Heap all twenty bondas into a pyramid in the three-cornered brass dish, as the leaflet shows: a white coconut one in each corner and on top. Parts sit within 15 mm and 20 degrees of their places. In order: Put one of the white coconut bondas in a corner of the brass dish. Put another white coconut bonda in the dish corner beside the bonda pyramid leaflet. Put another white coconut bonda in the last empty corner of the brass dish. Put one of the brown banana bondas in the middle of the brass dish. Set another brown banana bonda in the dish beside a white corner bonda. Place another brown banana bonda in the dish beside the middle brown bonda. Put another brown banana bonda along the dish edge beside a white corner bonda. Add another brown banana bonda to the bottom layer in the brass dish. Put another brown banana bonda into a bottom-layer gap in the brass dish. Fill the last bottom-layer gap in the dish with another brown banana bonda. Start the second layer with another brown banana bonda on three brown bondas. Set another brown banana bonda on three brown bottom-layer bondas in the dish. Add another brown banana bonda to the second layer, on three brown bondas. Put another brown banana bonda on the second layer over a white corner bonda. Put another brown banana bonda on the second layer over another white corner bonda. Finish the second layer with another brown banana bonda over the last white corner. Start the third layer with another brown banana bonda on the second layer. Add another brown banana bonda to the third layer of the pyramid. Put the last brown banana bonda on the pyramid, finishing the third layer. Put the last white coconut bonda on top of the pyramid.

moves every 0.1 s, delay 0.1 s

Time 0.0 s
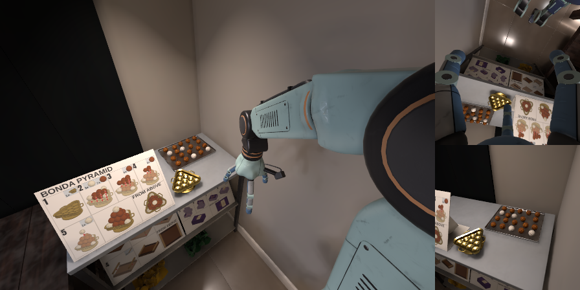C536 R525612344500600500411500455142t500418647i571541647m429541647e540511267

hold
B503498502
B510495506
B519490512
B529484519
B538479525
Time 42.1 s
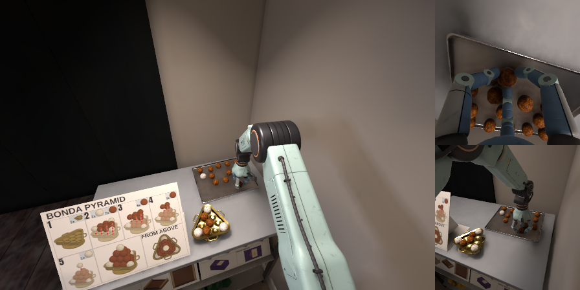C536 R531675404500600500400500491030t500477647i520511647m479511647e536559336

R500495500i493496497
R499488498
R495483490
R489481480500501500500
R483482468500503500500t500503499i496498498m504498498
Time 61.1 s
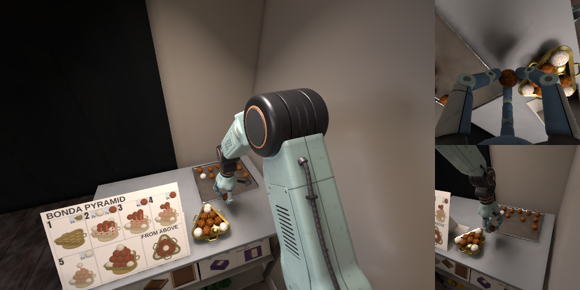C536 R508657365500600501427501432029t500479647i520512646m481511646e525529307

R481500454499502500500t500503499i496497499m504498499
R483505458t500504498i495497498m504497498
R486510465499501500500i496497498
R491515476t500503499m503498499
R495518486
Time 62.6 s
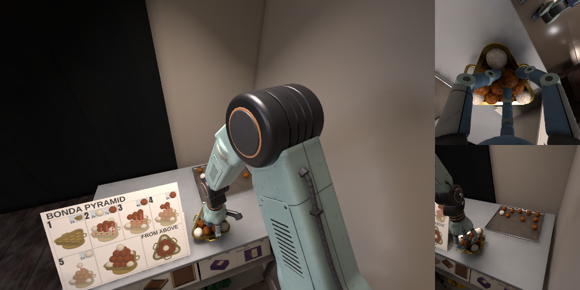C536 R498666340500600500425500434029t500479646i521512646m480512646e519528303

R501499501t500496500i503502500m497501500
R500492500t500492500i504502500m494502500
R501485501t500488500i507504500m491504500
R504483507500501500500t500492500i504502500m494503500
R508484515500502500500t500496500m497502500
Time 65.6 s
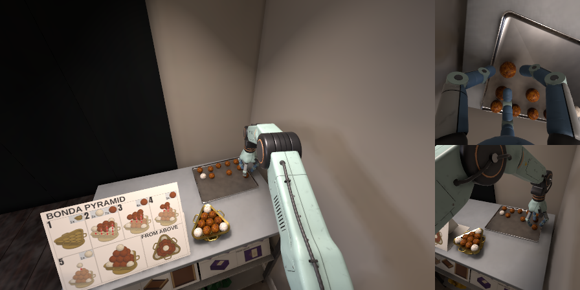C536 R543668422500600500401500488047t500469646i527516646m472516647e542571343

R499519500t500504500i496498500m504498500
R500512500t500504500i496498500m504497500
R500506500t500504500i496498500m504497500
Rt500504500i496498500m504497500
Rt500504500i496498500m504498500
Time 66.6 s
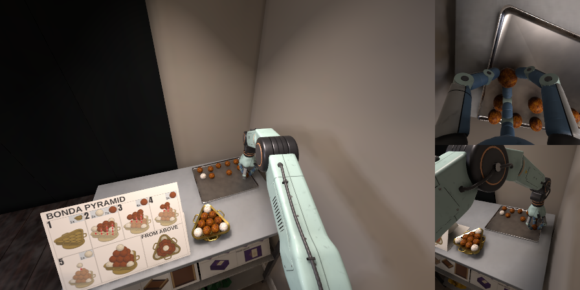C536 R543675422500600500401500488031t500477646i520512647m480511647e542575344

R492483489m507496497
R484482478
R476481468i493495497
R472484461
R470486458
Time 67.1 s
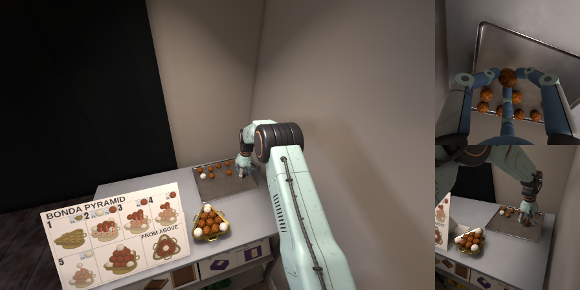C536 R533665409500600501401500488029t500477646i520512646m481511646e537557335

R468487457
R468489457
R468490457
R468491457499501500500
R468491457
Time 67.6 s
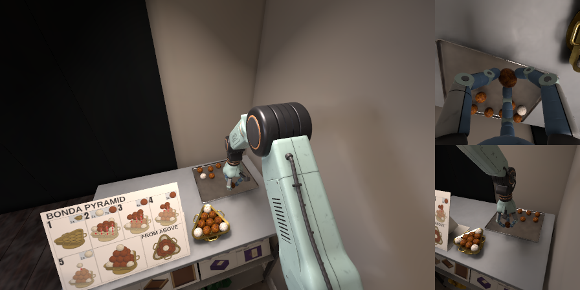C536 R517660387500600501401500489029t500477646i519511646m481511646e530542323

R468492457
R468493457
R468495457
R469496459
R471498462
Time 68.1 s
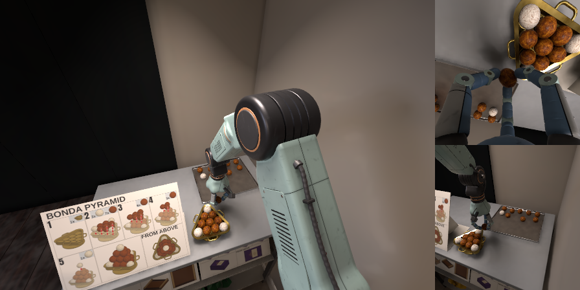C536 R499656364500600501401500489028t500477646i519511646m481511646e522532309

R474500466
R480505472
R485509479
R492512489
R497511497
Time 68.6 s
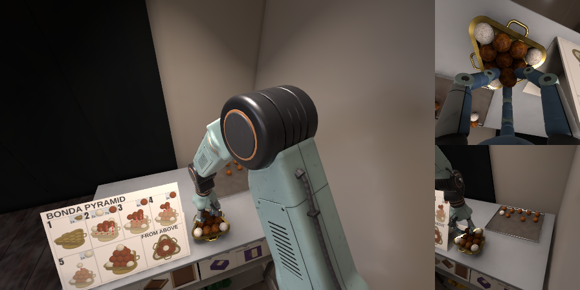C536 R487659348500600500401500489028t500478646i519511646m481510646e516529303

R500507500
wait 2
R500500500
Rt500504498i496497498m504497498
R500501500t500501500i499499500m501499500
R499502500t500499500i501501500m499501500
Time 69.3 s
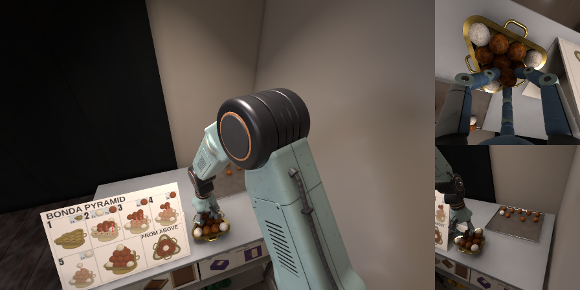C536 R487661348500600500401500489029t500477646i519511646m481510646e516530304

Rt500497500i503502500m497502500
R500499500t500495500i504503500m496503500
R500491500t500492500i507504500m493505500
R500484501t500494500m494504500
R501482509500501500500i504502500
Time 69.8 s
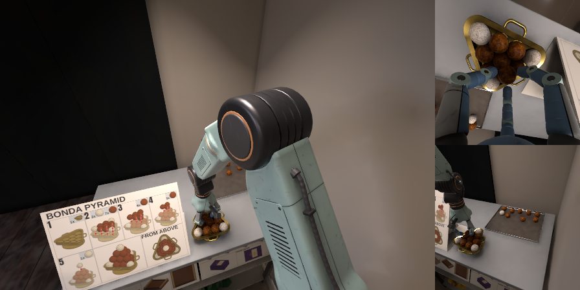C536 R487658348500600500401500489044t500469647i526515646m475515646e517528302

R502485519
R502491533501501500500
R503497545501502500500
R503501550
R504504553501502500500
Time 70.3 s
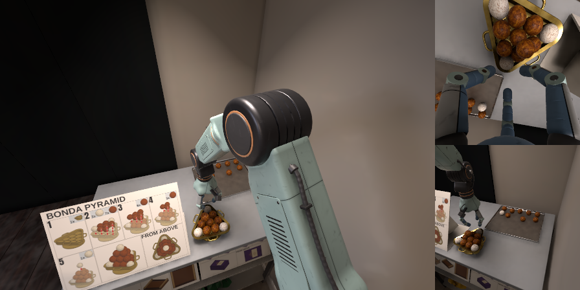C536 R488654367500600500400500492047t500469646i527516647m473516646e518533309

R504506552501503500500
R503507551502504501500
R503509552502503501500
R504510552502503500500
R504511551502503500500
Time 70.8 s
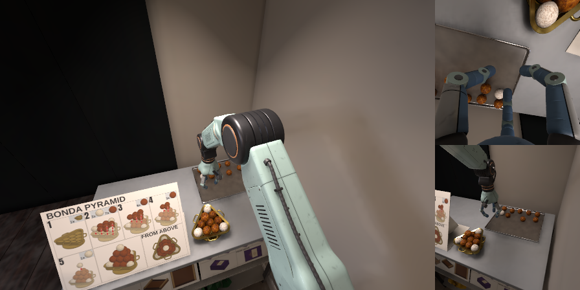C536 R490657393499600502400499497047t500469646i527516647m473516646e517546323

R503513549
R502515545501502500500
R502516539
R502516529
R501514517
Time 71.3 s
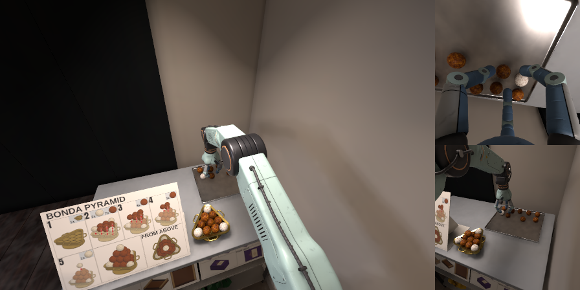C536 R492666418499600502400499501047t500469646i527516647m473516646e517574339

R500508507
hold
hold
hold
R500510500t500505500i496497500m504498500
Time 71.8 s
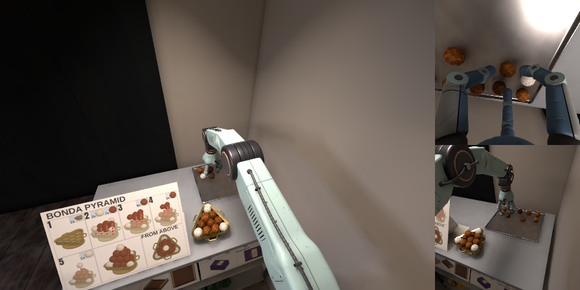C536 R492668420499600503400499501047t500469646i527516647m473516646e517577340

R500520500
R500520500m504498500
R500512501t500505500i496498500m504498500
R500506500t500505500i496498500m504498500
Ri496498500m504498500
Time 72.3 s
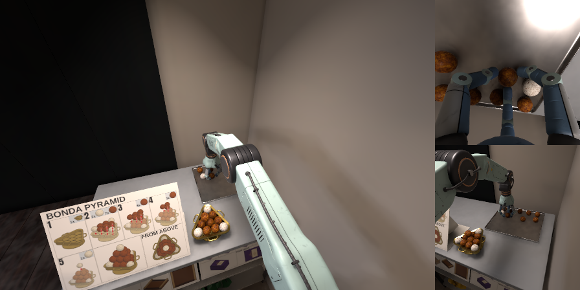C536 R492675421499600503400499501036t500475646i523513647m477513646e517582341

Ri496498500m504497500
R500500500i498499499m501499499
Rt500505498i494497497m505497497
R500499500t500506498i493496497m507496497
R500495500
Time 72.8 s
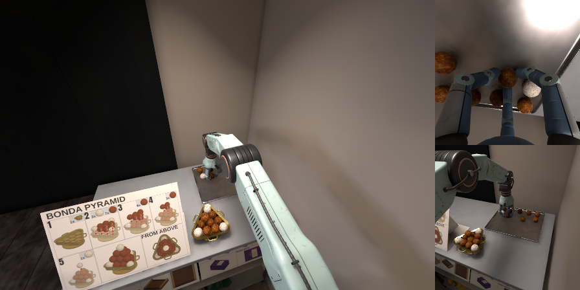C536 R492675420499600503400499501031t500477647i520512646m479512646e517582341

R501489499
R505484490500501500500
R509481479500502500500i495496498m505497498
R512481468500505500500t500503499i496497499m504498499
R514483459500509500500t500504498i495497498m505497498
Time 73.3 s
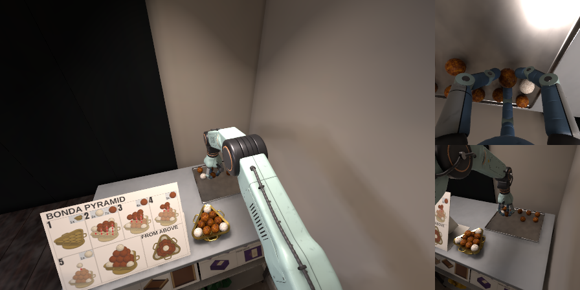C536 R495668414499600504400499503029t500478646i520511646m480512646e518571338

R514485454499512500500
R513487452498514500500t500505498i494497497m506496497
R511488451498516500500
R508489451498516500500
R506491451498517500500
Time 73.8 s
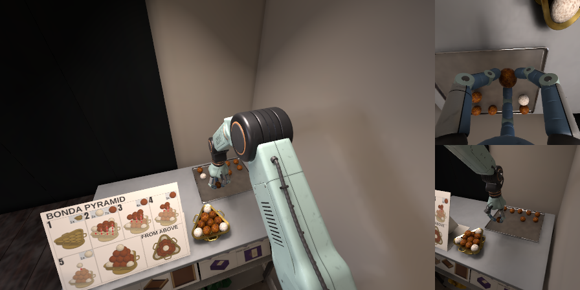C536 R502660386499600503405498531029t500478646i519511646m480512646e522542321

R504492451498517500500
R502492451499516500500
R499493451499516500500
R495494451498515500500
R491497453498513500500
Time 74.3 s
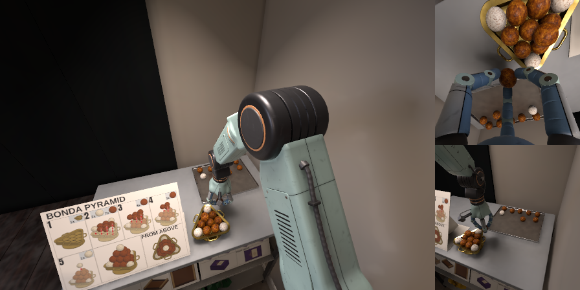C536 R502656358499600502419499559028t500479646i519511646m480512646e523528305

R488500458499510499500
R485502466499507500500t500504499i496498499m504497499
R483506477499504500500t500503499i497498499
R484509486
R490511494
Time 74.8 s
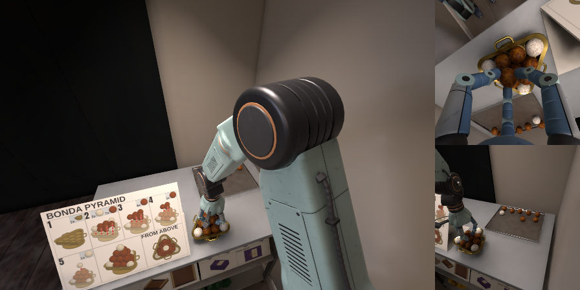C536 R494658342500600501427500568029t500478646i520511646m480512646e520525298

R497510498
R500506500
hold
R500500500
hold
Rt500502499i497499499m503498498
R500501500t500501500i499500500m501499500
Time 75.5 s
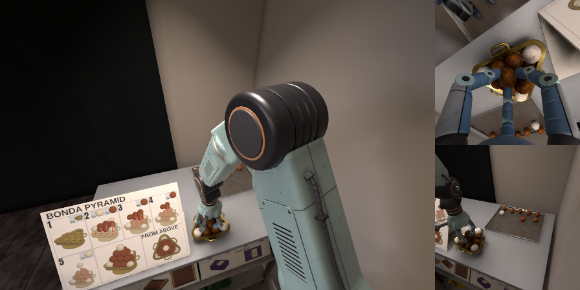C536 R493661341500600500427500568029t500478646i520511646m480512646e518527300

R500501499t500499500i501501500m499501500
Rt500497500i503502500m497502500
R500498500t500495500i505502500m496503500
R500491500t500492500i507504500m494504500
R501484501i505503500m495503500
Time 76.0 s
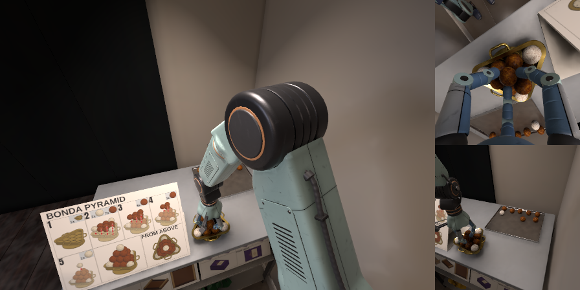C536 R493661341500600500427500568035t500475646i522513646m478513646e518527300

R503482510
R506485521500499500500
R510491536500496500500
R513497547500495500500
R515501552500494500500
